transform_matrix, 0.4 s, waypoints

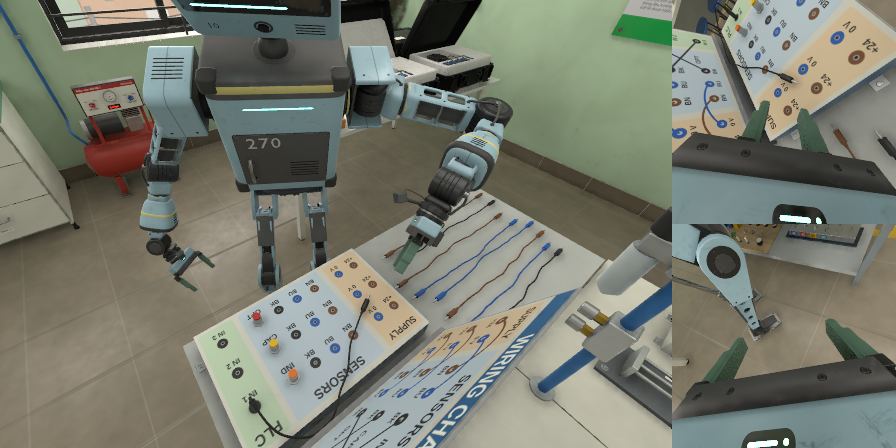R 75 -374 481, 27 63 -73, 90 -44 -5, 110. L 480 252 963, 44 -55 -71, -74 23 -64, 40. Base. Camera 902 30 1512, -72 12 -69, 14 99 3
right matrix: 0.352 0.897 0.269 0.075 0.640 -0.440 0.629 -0.374 0.682 -0.050 -0.729 0.481; gripper: 0.110
left matrix: -0.513 -0.736 0.442 0.480 -0.804 0.231 -0.548 0.252 0.302 -0.636 -0.710 0.963; gripper: 0.040
base: 0.000 0.000 0.000

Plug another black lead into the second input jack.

right matrix: 0.353 0.897 0.268 0.075 0.641 -0.440 0.629 -0.374 0.682 -0.050 -0.730 0.481
left matrix: -0.078 -0.911 0.405 0.534 -0.763 -0.207 -0.613 0.340 0.642 -0.357 -0.679 0.942
